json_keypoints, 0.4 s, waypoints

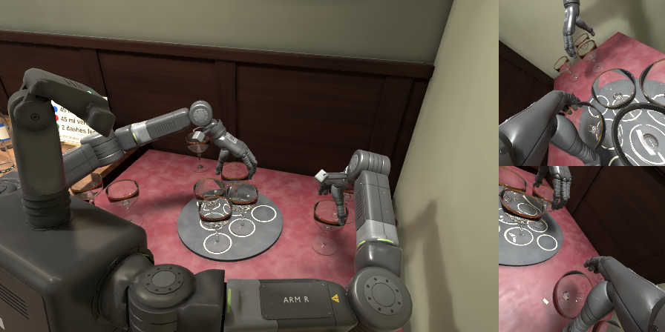R 593 -345 158, 0 0 -100, 77 64 0, 96, tips 15 -19 119, 21 113 120, 4 113 122, -12 114 118, -28 111 98. L 607 -24 156, 0 0 -100, -35 94 0, 92, tips 15 11 123, 21 -96 125, 4 -97 125, -13 -94 122, -27 -90 109. Base. Camera -135 -477 742, 74 40 -54, 48 -88 1
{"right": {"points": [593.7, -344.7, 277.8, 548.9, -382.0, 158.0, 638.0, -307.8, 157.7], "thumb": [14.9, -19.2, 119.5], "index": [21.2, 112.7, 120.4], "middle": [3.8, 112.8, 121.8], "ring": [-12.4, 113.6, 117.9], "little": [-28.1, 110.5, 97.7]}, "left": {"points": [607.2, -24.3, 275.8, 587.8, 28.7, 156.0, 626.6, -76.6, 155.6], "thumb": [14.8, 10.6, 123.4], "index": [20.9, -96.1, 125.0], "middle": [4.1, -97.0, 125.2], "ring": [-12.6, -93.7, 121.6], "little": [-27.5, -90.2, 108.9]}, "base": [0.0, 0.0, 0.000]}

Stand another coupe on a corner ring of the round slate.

{"right": {"points": [593.8, -345.2, 253.0, 552.2, -379.9, 133.1, 635.1, -311.0, 132.9], "thumb": [15.0, -4.3, 124.2], "index": [21.2, 97.1, 125.2], "middle": [3.8, 98.2, 125.6], "ring": [-12.4, 98.5, 121.6], "little": [-28.1, 98.0, 106.1]}, "left": {"points": [603.5, -25.1, 265.2, 586.6, 21.0, 145.4, 620.2, -70.1, 145.0], "thumb": [14.6, -1.8, 126.5], "index": [20.6, -89.7, 126.0], "middle": [4.8, -92.2, 125.2], "ring": [-12.4, -93.5, 121.7]}}
